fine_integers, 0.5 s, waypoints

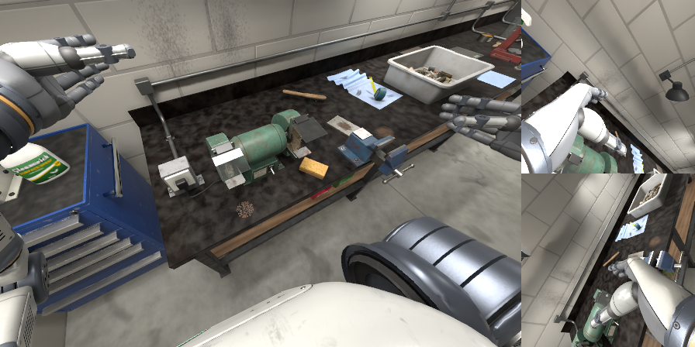R 226 -453 1298, 83 54 -14, 51 -83 -21, 96, tips 15 -12 123, 21 106 124, 4 106 125, -13 107 122, -28 104 102. L 454 70 1387, 53 -85 -5, -84 -53 13, 96, tips 15 12 123, 21 -106 124, 4 -106 125, -13 -107 122, -28 -104 102. Camera 107 -27 1484, 54 -22 -81, -37 -93 0
22643,-45277,129806,-20224,-3749,-16398,9600,1492,-1200,12307,2112,10562,12425,393,10631,12533,-1256,10666,12164,-2816,10434,10224,45398,7047,138700,16825,-7932,14869,9600,1500,1196,12309,2111,-10563,12425,398,-10616,12531,-1257,-10692,12153,-2816,-10435,10223

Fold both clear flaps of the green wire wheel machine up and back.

25261,-45001,128673,-21232,-4831,-16738,9600,1492,-1200,12307,2112,10562,12425,393,10631,12533,-1256,10666,12164,-2816,10434,10224,45502,4271,137237,17345,-9267,15477,9600,1500,1196,12309,2111,-10563,12425,398,-10616,12531,-1257,-10692,12153,-2816,-10435,10223
